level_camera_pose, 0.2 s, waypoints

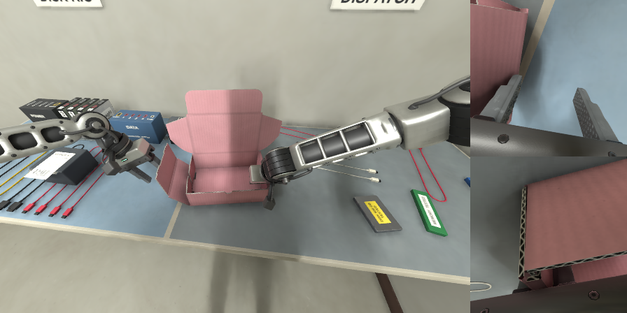R 92 459 347, -5 89 45, -100 -2 -8, 9. L -245 410 330, 41 91 4, -91 41 -8, 64. Base. Head 0 45. Camera 482, 0 70 71, 100 0 0
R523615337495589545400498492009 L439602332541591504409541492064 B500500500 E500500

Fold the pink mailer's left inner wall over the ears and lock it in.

R523616337495588546400498492000 L449601333553584505416554492072
